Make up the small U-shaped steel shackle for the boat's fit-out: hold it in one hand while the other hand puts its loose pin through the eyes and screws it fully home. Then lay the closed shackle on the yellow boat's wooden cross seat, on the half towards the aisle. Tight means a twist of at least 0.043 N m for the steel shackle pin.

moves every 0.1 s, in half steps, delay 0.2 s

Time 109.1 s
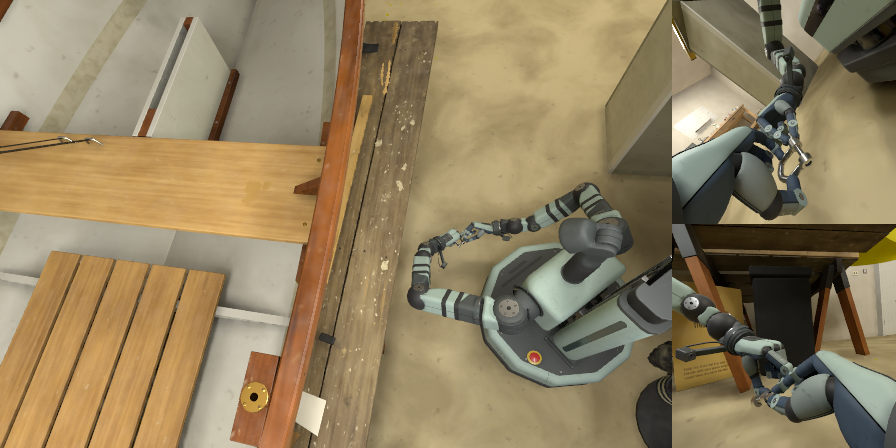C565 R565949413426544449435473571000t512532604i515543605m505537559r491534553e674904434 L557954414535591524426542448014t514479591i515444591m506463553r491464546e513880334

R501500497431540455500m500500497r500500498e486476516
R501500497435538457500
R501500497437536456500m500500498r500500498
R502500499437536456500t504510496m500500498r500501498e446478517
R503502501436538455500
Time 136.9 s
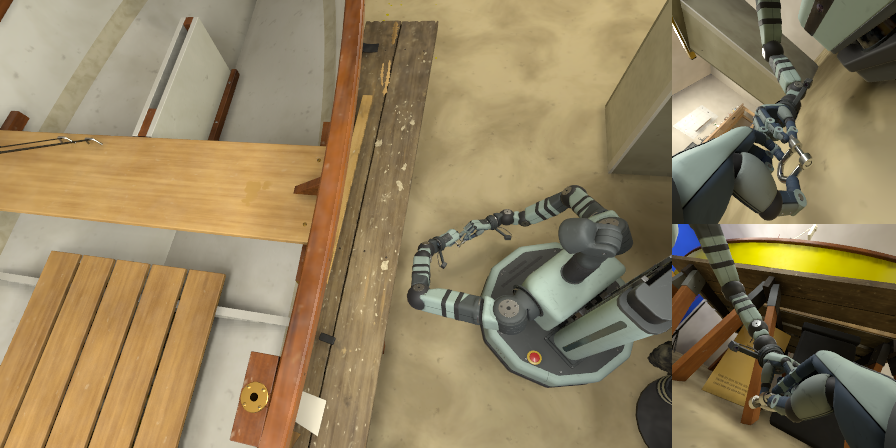C565 R564949413426544450443419515000t511531604i514544605m505537560r492534553e664906433 L557954414535591524426542447014t514479591i514444591m506463553r491464546e513880334

Rt504510497m500500497r500500498
hold
Rm500500498r500500498
Rt504510497m500500498r500500498
hold
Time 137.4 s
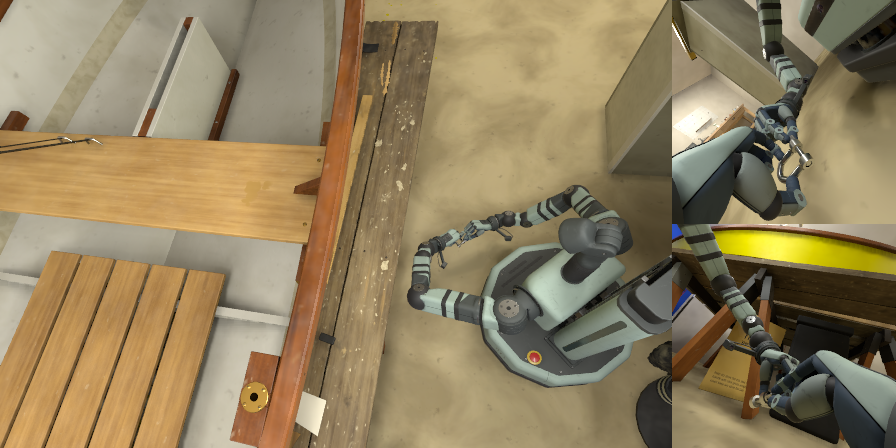C565 R564949413425544450441422520000t511532604i515544605m505537556r492534551e666906433 L557954414535591524426542448014t513479591i514444591m506463553r491464546e513880334

Rm500500498r500501498
R500498500497500499500
R500498500494502497500t505512496i501489496m500501498
R500500500488506495500r500501499
R500500500486508491500
R500500500486508491500r500501499
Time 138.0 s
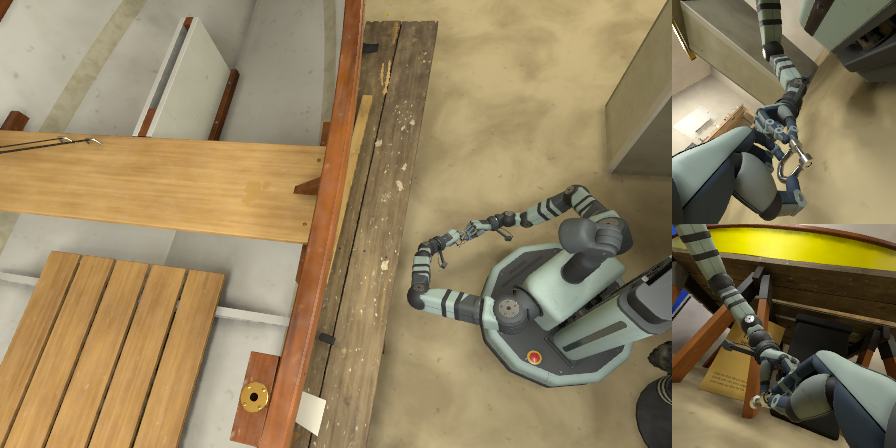C565 R564949413426544450440424523000t511532604i514544605m505537553r492535548e666906433 L557954414535591524426542448014t513479591i514444591m506463553r491464546e513880334

R500498500493504495500
hold
hold
hold
hold
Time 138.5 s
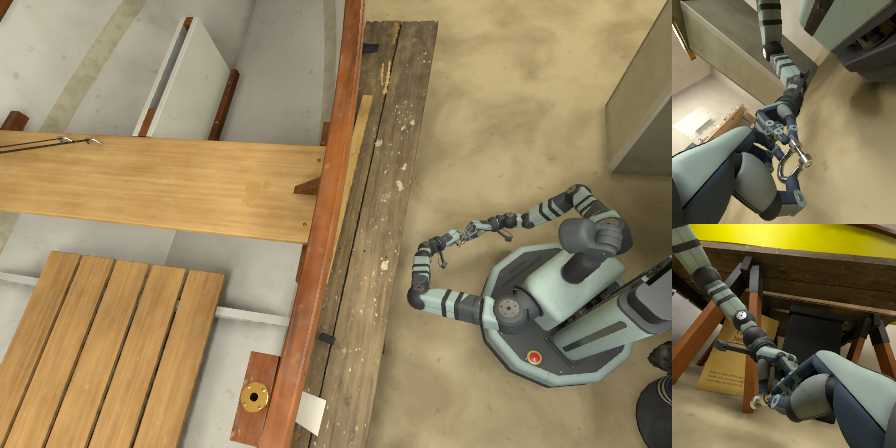C565 R564949413426544449437429531000t511532604i514544605m505538552r492536547e668906433 L557954414535591524426542448014t513479591i514444591m506463553r491464546e513880334

R500500500494504497500t506514495i502488495
R500500500489508492500
R500500500488508490500
R501500502489506492500
R501500502494504497500
hold
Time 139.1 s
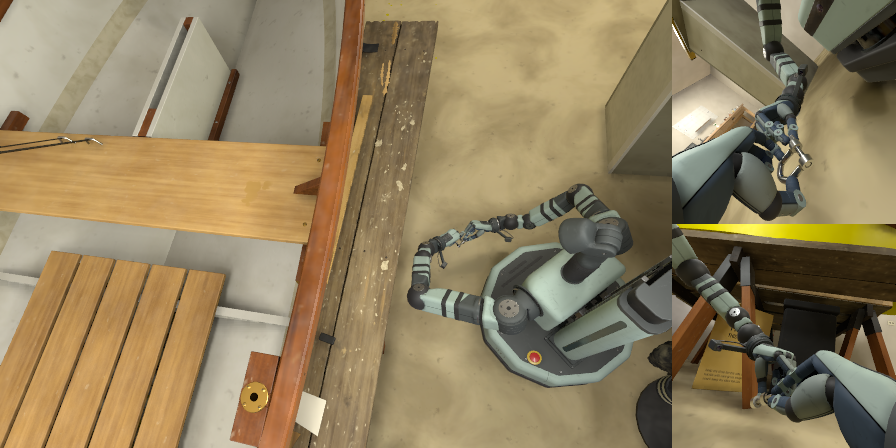C565 R564949413426544450435435539000t511532604i514543605m505538552r492536547e669905433 L557954414535591524426542448014t513479591i514444591m506463553r491464546e513880334

hold
hold
Rt507514495
Lt502490496i502511495
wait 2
R500498500495504496500t508517494i503486494
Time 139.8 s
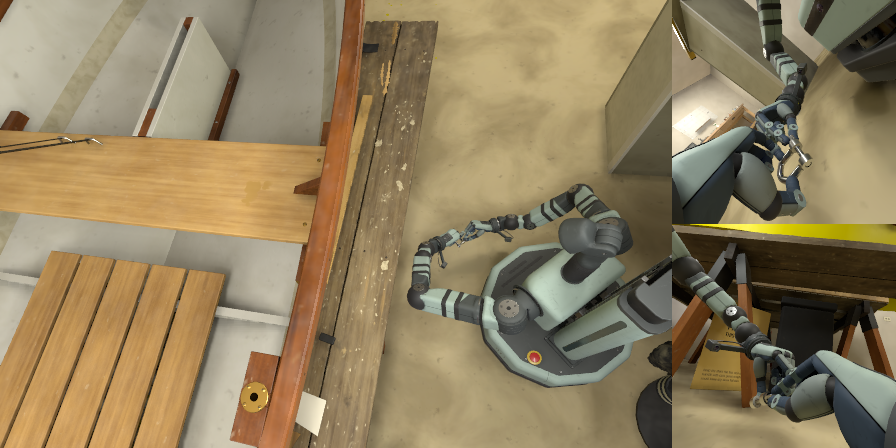C565 R564949413425544450435436541000t511532604i514543605m505538552r492536547e669905433 L557954414535591524426542448014t513479591i514444592m506463553r491464546e513880334

R499498498490506494500
R501500497490506494500t508517493
R502500499490506494500
L500498500
R500500500
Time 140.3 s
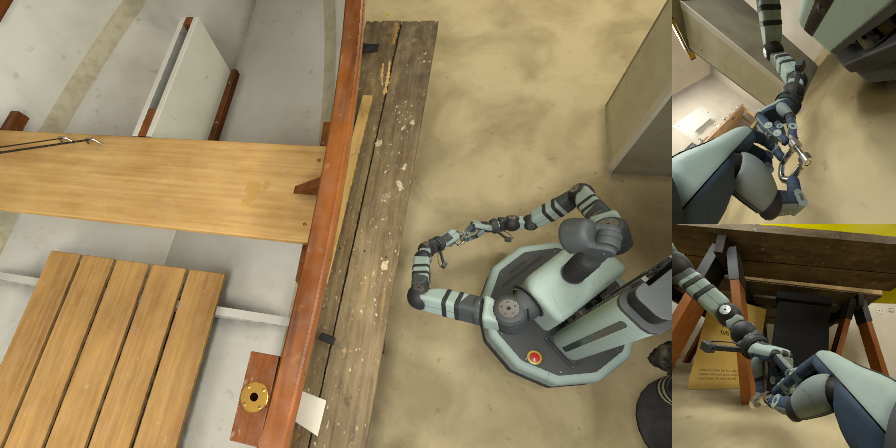C565 R564949413425544450434441547000t511532604i514543605m505538552r492536547e670905434 L557954414535591524426542448014t514479591i514444592m506463553r491464546e513880334

hold
hold
hold
R500500500496502497500t509519492i503484492
R500500500495502494500i503483492
R502500499493502495500
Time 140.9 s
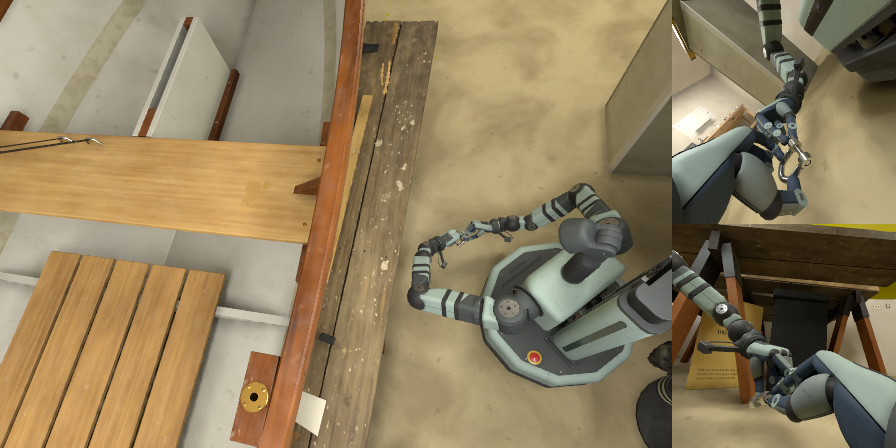C565 R564949413425543450434443549000t511532604i514543605m505538552r492536547e671905434 L557954414535591524426542448014t514480591i514444592m506463553r491464546e513880335

R502500499493504495500
hold
hold
hold
hold
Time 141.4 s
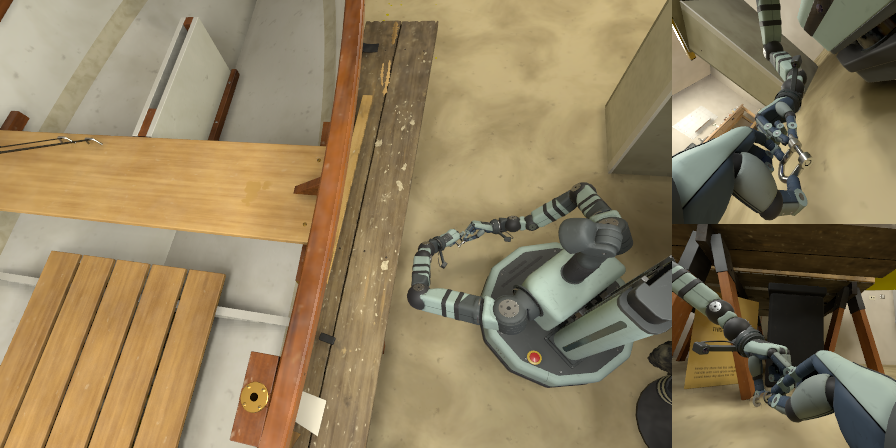C565 R565949413426544450433448553000t511532604i515543605m505538552r492536547e672905434 L557954414535591524426542448014t514479591i514444592m506463553r491464546e513880335

Rt510519492
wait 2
R500498500495504498500
R500498500491506496500
R500500500490506494500
R499500498490506494500
Rt511519492
hold
